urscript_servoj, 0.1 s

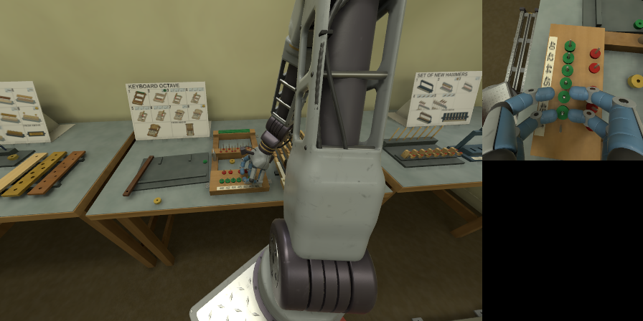R joints 38 25 135 46 37 -57, 633 -126 45, 16 42 -89, 92 -38 -1, 19, tips 18 -18 130, 18 17 131, -18 15 130, -18 -16 130. Torso joints 385. Base. Head -35 43. Camera 289 142 542, 60 -42 -68, -58 -82 0
servoj([0.6563, 0.4438, 2.3613, 0.8072, 0.6454, -0.9921])
rq_move(217)
set_thumb([0.018, -0.018, 0.130])
set_index([0.018, 0.017, 0.131])
set_middle([-0.018, 0.015, 0.130])
set_ring([-0.018, -0.016, 0.130])
set_torso([0.385])
set_base([0.000, 0.000, 0.0000])
set_head([-0.6139, 0.7424])

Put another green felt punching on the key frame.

servoj([0.6559, 0.4515, 2.3617, 0.8158, 0.6385, -1.0027])
rq_move(207)
set_thumb([0.018, -0.020, 0.130])
set_index([0.018, 0.020, 0.131])
set_middle([-0.018, 0.014, 0.127])
set_ring([-0.018, -0.014, 0.127])
set_base([0.000, 0.000, 0.0001])
